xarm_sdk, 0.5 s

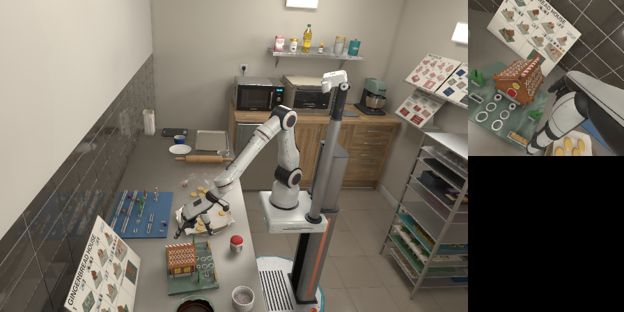R 563 269 101, 3 1 -100, 99 14 3, 99, tips 21 -15 175, 21 147 177, 9 62 106, -14 57 93, -30 55 85. Base. Camera 558 1387 1100, -12 -88 -46, -99 11 6
arm.set_servo_cartesian([563.2, 268.8, 101.3, 178.2, -0.4, 98.3])
arm.set_gripper_position(615)
arm.move_thumb(21.2, -15.4, 175.3)
arm.move_index(21.4, 147.2, 176.6)
arm.move_middle(8.6, 62.0, 106.2)
arm.move_ring(-13.7, 56.7, 93.5)
arm.move_little(-30.0, 55.3, 84.7)
base.move(0.0, 0.0, 0.0)

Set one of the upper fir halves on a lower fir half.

arm.set_servo_cartesian([606.6, 226.5, 103.8, 177.8, -0.5, 94.0])
arm.set_gripper_position(446)
arm.move_thumb(21.4, 5.3, 176.5)
arm.move_index(21.4, 129.1, 177.5)
arm.move_middle(8.6, 62.0, 105.9)
arm.move_ring(-13.7, 56.7, 93.6)
arm.move_little(-30.4, 55.2, 84.7)
base.move(0.0, 0.2, 0.0)
